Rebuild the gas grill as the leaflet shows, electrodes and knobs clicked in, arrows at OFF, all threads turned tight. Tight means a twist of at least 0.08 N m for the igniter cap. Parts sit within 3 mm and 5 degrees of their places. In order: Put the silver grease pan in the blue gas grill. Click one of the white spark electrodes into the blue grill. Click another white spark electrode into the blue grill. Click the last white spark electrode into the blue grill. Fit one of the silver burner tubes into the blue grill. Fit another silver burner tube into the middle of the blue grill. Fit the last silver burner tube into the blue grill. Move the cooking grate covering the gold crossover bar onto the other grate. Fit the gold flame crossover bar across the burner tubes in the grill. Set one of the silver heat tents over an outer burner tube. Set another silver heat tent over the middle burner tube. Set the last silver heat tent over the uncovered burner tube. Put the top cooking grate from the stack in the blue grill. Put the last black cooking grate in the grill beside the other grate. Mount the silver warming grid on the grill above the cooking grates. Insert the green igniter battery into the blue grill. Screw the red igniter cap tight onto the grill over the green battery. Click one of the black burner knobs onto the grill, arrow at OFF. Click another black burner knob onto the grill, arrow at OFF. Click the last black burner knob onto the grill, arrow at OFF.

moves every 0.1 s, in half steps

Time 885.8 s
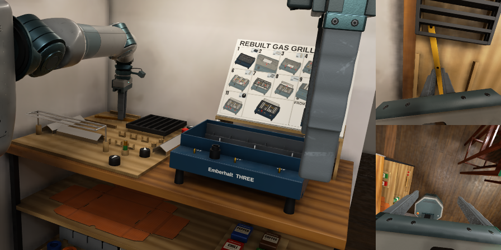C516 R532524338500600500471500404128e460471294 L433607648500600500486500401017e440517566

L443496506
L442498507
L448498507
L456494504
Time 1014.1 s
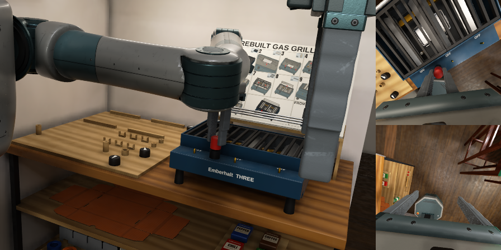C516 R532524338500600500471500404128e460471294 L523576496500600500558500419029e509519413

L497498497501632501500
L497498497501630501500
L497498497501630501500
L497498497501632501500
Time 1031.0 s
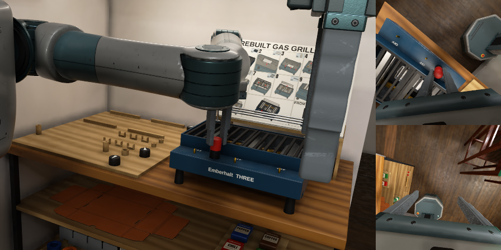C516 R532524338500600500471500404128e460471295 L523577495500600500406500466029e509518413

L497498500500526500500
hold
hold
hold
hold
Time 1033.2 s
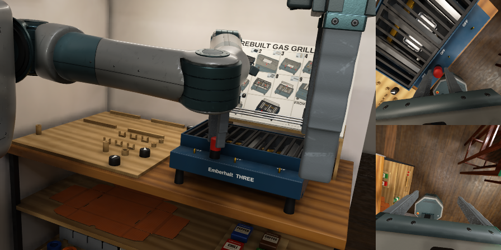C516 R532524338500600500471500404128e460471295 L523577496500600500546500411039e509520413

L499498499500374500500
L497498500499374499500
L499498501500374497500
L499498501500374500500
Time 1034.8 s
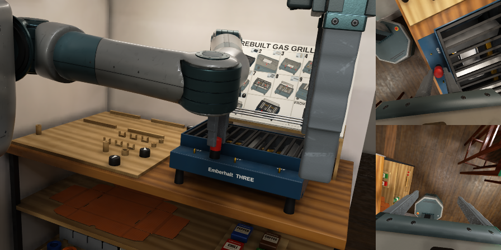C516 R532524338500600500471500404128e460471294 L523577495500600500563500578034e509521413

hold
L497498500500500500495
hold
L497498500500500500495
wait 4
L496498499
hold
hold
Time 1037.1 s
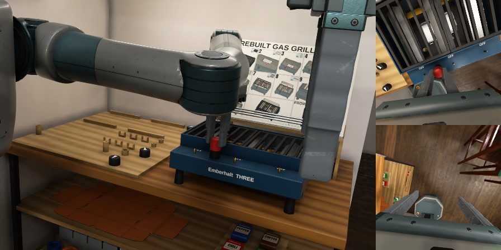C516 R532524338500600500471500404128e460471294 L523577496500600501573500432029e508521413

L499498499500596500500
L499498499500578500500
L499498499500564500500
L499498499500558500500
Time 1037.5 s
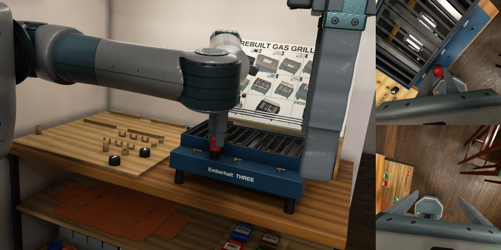C516 R532524338500600500471500404128e460472295 L523577496501600500535500406029e508519413

L499498499500556500500
L499498499501556501500
L499498499501556501500
L500498497500556500500
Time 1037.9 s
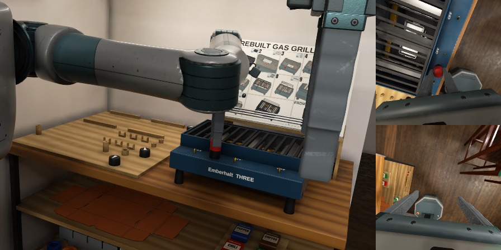C516 R532524338500600500471500404128e460472295 L523577496500600501502501400029e508520413

L500498497500556500500
L500498497500554500500
L500498497500538500500
hold
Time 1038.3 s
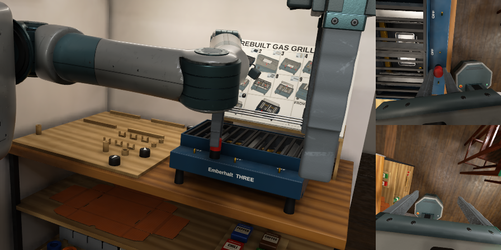C516 R532524338500600500471500404128e460472295 L523577496500600501476501403029e508519413

hold
L499498496500504500500
hold
hold
L499498499500500500500
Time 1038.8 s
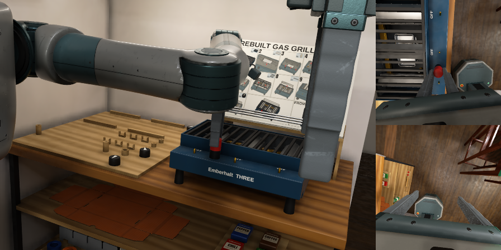C516 R532524338500600500471500404128e460472295 L523577496500600501474501403029e508519413

hold
hold
hold
L497498500
hold
hold
hold
L499498499500500500510
L499498499500500500509
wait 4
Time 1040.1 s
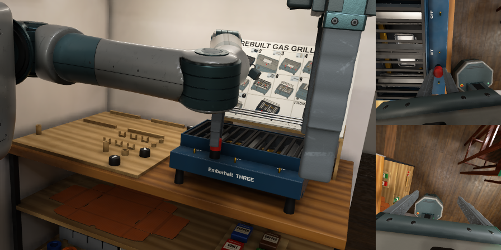C516 R532524338500600500471500404128e460472295 L523577496500600501474501403037e508520413

L497498500
hold
L497494500
L499484499
L499468499499500499500
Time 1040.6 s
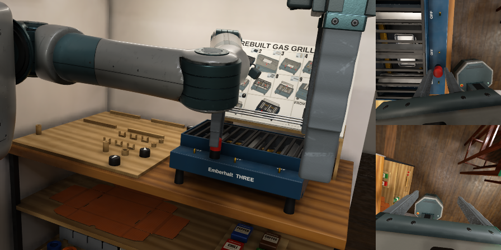C516 R532524338500600500471500404128e460472295 L523576496500600501474501403038e508519413

L493446504499496499500
L482434516499490499500
L454444541500476500500
L428464567500464500500
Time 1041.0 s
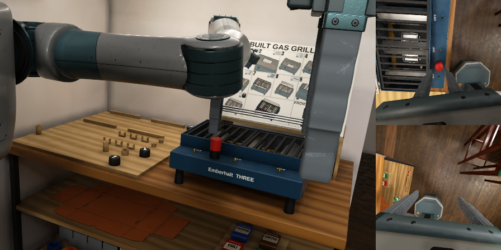C516 R532524338500600500471500404128e460472295 L520567498501600500479501402038e510513415

L413484580499458501500
L413494582499456501500
L413498580499454501500
L416500577500454500510
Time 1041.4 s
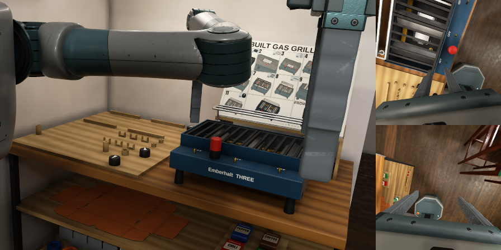C516 R532524338500600500471500404128e460472295 L506565512500600500506500400038e515510430

L418500574501454501500
L421500571501454501500
L421504571501454501500
L423510570500454500500
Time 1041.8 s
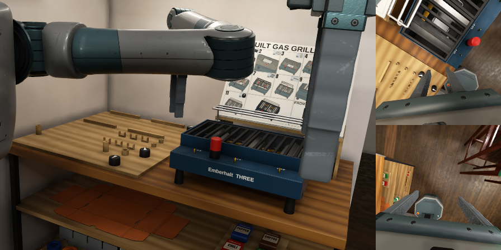C516 R532524338500600500471500404128e460472295 L492566525500600500533500406048e519510447

L423520570500454500500
L424530568500456500500
L427544565500456500500
L432560560500456500500
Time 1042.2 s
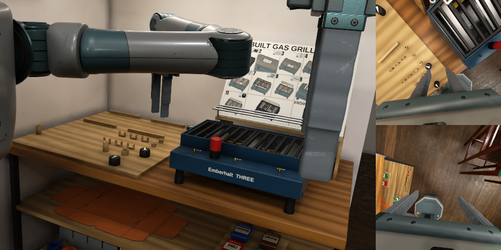C516 R532524338500600500471500404128e460472295 L480571537501600499557499418048e520512465

L444580551501456501500
L456594538501458501500
L472592523501464501500
L483580511501472499500
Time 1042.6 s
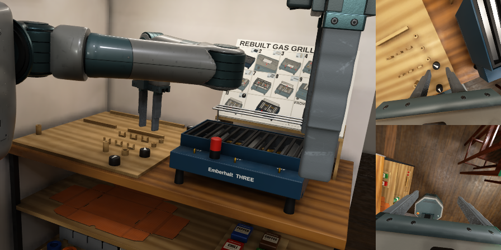C516 R532524338500600500471500404128e460472295 L472586545500600499576499435048e519522477

L492560503501484499500
L494540500
L497520500
L499508499
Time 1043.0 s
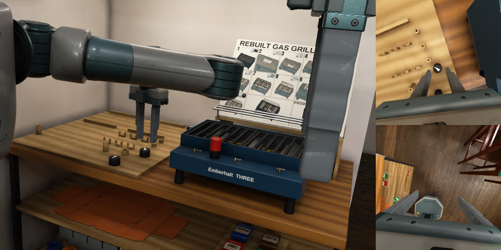C516 R532524338500600500471500404128e460472295 L471595545500600499581499441048e519527477

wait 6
L499496499
hold
hold
hold
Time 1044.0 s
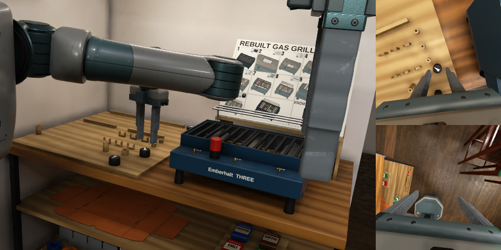C516 R532524338500600500471500404128e460472295 L471595545500600499581499441048e519528477

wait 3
L496516499500498500500
L493532499
L490548499501498501500
L493552499
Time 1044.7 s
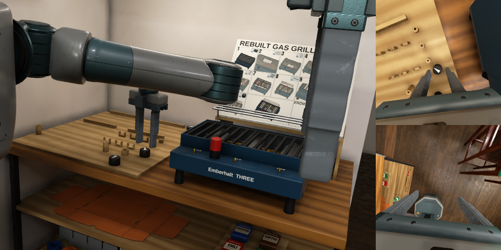C516 R532524338500600500471500404128e460472295 L471600545500600499581500442048e519531477

L496546499
L497534500
L497520500
hold
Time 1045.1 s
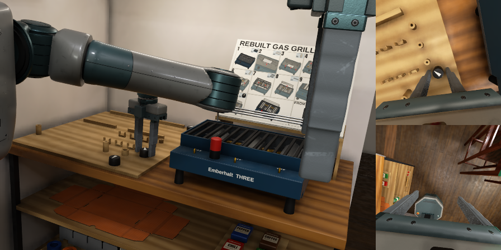C516 R532524338500600500471500404128e460472295 L470607545500600500581500442048e518535476

hold
L497498497501500499460
L497496497501500499460
L499496499500500500460
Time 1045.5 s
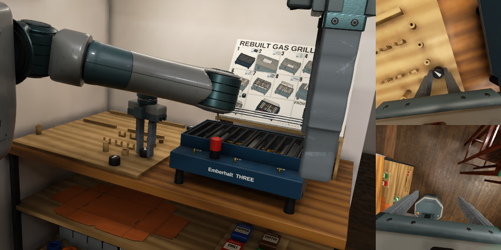C516 R532524338500600500471500404128e460472295 L470608545500600500581500442034e518536476

L499498499499500499490
L499498499499500499490
L497498500500500500490
hold
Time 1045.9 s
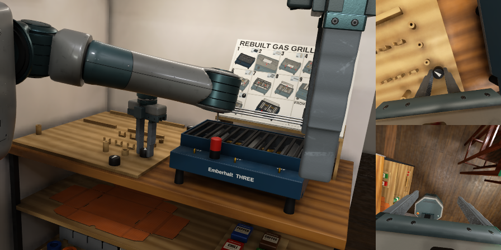C516 R532524338500600500471500404128e460472295 L470608545500600500581500442034e518535477

hold
hold
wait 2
L497476497500502500500
L499452496500504500500
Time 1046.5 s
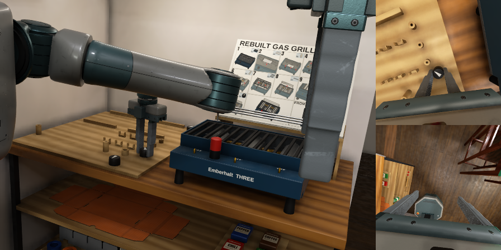C516 R532524338500600500471500404128e460472295 L470607545500600500581500441034e518535476

L500418489500510500500
L503396477500518500500
L510386453499524499500
L515390431500528500500
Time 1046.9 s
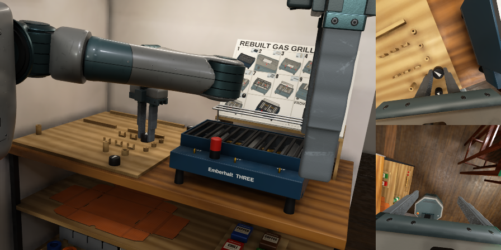C516 R532524338500600500471500404128e460472295 L471591542500600500575500434034e520526473

L525408409500530500500
L535428394500532500500
L552452385497532500500
L566472385497534500500
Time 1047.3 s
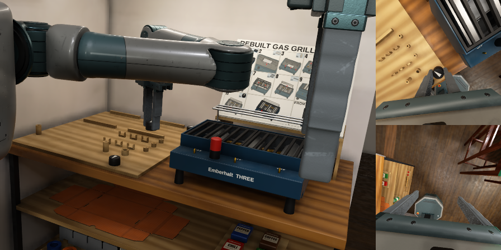C516 R532524338500600500471500404128e460472295 L477578525500600501562501422034e520517453

L584486395497532500500
L597494408500532500500
L607498423499530499500
L609498436499526499500
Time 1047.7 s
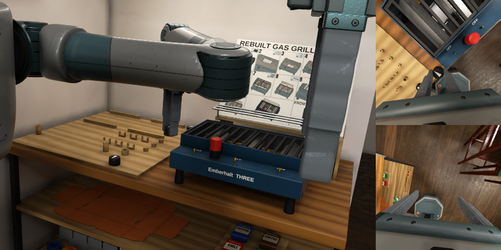C516 R532524338500600500471500404128e460472295 L493576508500600501546501411034e515518427

L599502451499522499500
L582506463499516499500
L551516477500510497500
L524522490
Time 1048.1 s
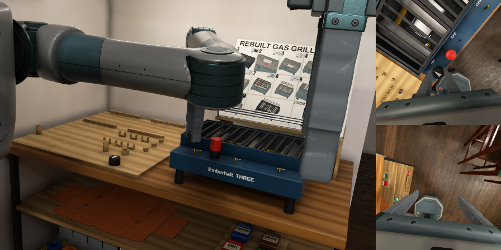C516 R532524338500600500471500404128e460472295 L508577501499600500536500407034e511519417

L504518499
L499508501
hold
hold
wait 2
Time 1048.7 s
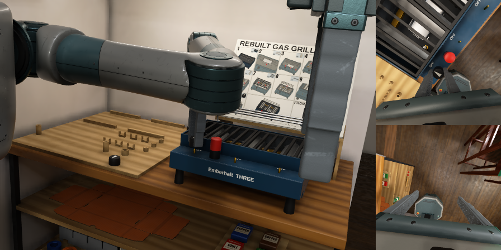C516 R532524338500600500471500404128e460472295 L509580501501600500535500406034e510521417

hold
L499498501
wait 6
L496502501
L497506503
L497510503499500501500
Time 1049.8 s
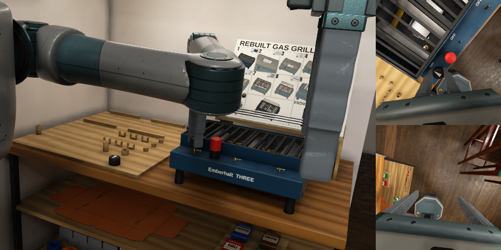C516 R532524338500600500471500404128e460472295 L509580501501600500535500406034e511522417

L499512501
L497512500
L497512500
L497510500
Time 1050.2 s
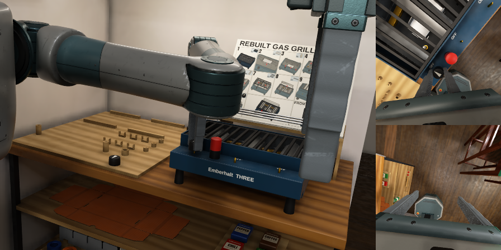C516 R532524338500600500471500404128e460472295 L509583501500600500535500406034e511523418

L497510500
L499510501
L499510501
L497508500
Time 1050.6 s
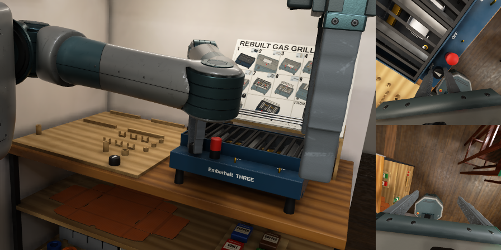C516 R532524338500600500471500404128e460472295 L509585501500600500535500406034e511525418

L497506500
L497506500
L497508500
L497512500500500500500
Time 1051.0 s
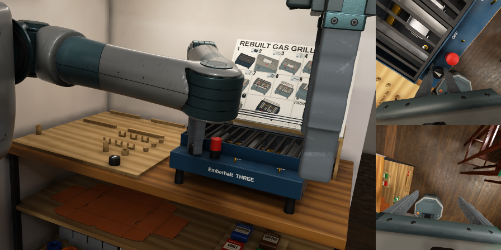C516 R531524338500600500471500404128e460472295 L509585501500600500535500406034e511525418

L497514500
L497518500
L497520500
L500500503500500500500
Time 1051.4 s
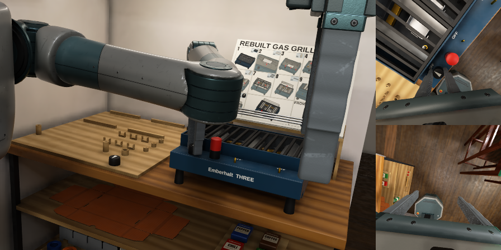C516 R531524338500600500471500404128e460472295 L509586501500600500535500406034e510526417

L499498501
hold
hold
hold
hold
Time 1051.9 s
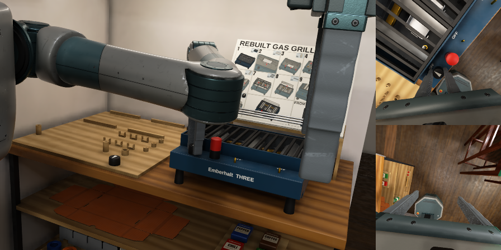C516 R532524338500600500471500404128e460472295 L509586501500600500535500406034e510526417

hold
L497496500
L497494500
L497492500
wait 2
L497498500
hold
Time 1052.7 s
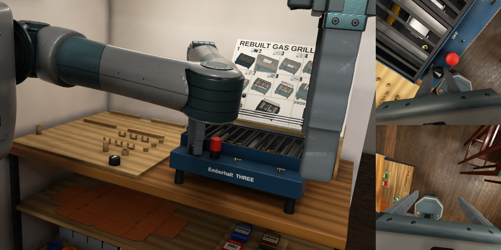C516 R532524338500600500471500404128e460472295 L509586501500600500535500406034e510526417

hold
hold
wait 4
L497498500500500500510
L497498500500500500508
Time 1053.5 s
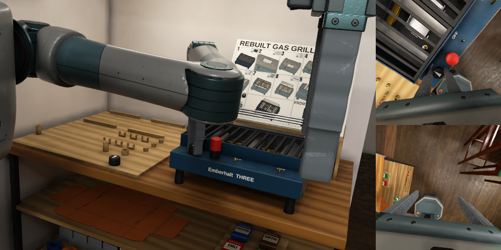C516 R532524338500600500471500404128e460472295 L509586501500600500535500406044e510526417

hold
hold
hold
L500488500
L499472501
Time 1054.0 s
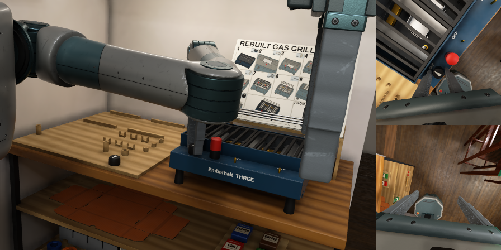C516 R532524338500600500471500404128e460472295 L509585501500600500535500406042e510525417

L499450504499496501500
L497430511499490501500
L497428540500480500500
L496438578500470500500
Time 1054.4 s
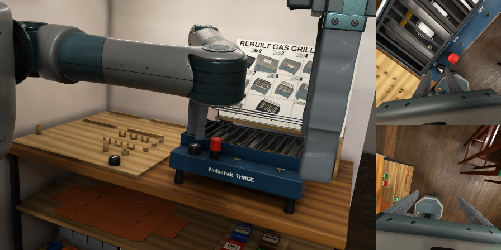C516 R532524338500600500471500404128e460472295 L509574505500600500542500409042e512518420

L496462609500460500500
L498480627500456500500
L496494632500454500500
L495498627500454500500
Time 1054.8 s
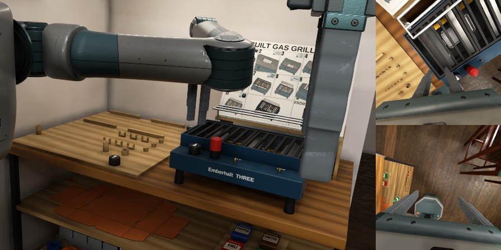C516 R532524338500600500471500404128e460472295 L509570527499600499564500423042e518515441

L495498622501454499500
L496498617501454499500
L496496615501454499500
L496498612503454500506
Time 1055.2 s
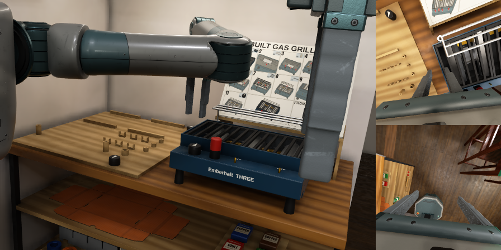C516 R532524338500600500471500404128e460472295 L509570547499600499583500444042e520514463

L496498612503454500500
L496498609503454500500
L496498609503454497500
L498498607503454497500
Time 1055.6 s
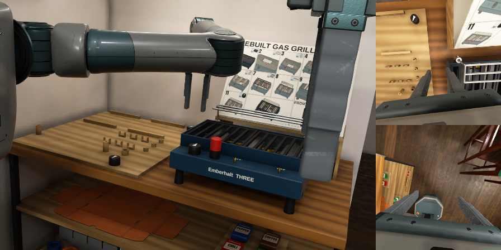C516 R532524338500600500471500404128e460472295 L509571567499600499595501469048e519513482

L498498607503454497500
L496498609501454499500
L496498609501454499500
L496498612501454499500
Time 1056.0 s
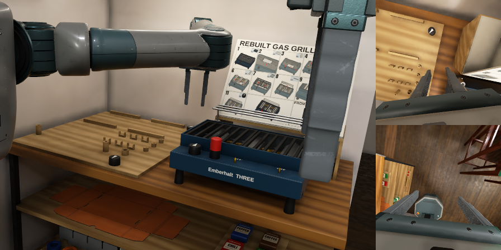C516 R532524338500600500471500404128e460472295 L509571586499600499600501497048e513512500

L498498613501454499500
L498502616501454499500
L496514617503454497500
L496528617503454497500
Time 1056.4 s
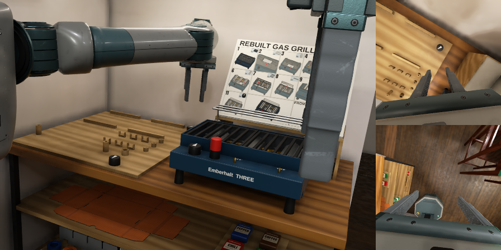C516 R532524338500600500471500404128e460472295 L509572606499600499597502525048e503511521

L498552607503454497500
L498574591503456497500
L498586565503462497500
L499584538503470497500
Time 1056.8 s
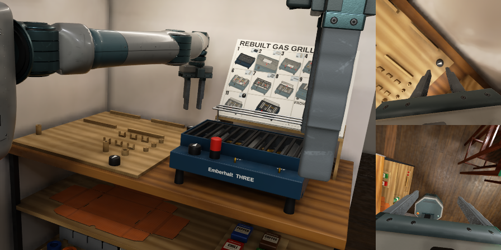C516 R532524339500600500471500404128e460472295 L509585622499600499588502548048e488517539

L500570517503480497500
L501550504
L500530500501496499500
hold
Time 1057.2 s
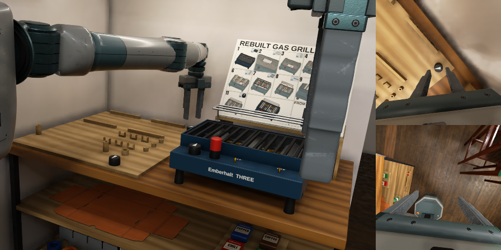C516 R532524338500600500471500404128e460472295 L509594623500600500584501554048e485522542

hold
L496498499
hold
hold
hold
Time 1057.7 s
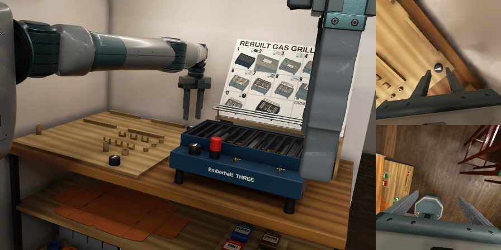C516 R532524338500600500471500404128e460472295 L509595623500600500584500554048e485523542

hold
L496496496
L497496494
hold
hold
